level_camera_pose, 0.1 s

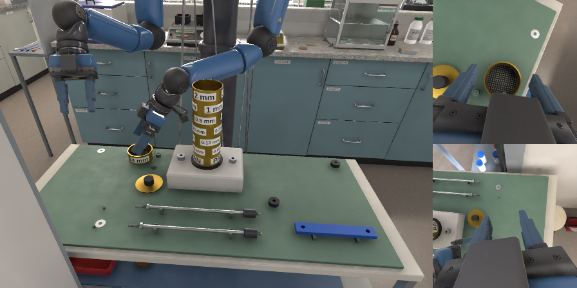R -327 305 603, 11 82 -56, -98 0 -20, 50. L -230 467 712, -56 82 -12, -20 0 98, 94. Base. Camera 547, 1 56 83, 100 -2 0
R418576401511582444402500480050 L443617428444582488480500598094 B500500500

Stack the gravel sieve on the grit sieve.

L442618428
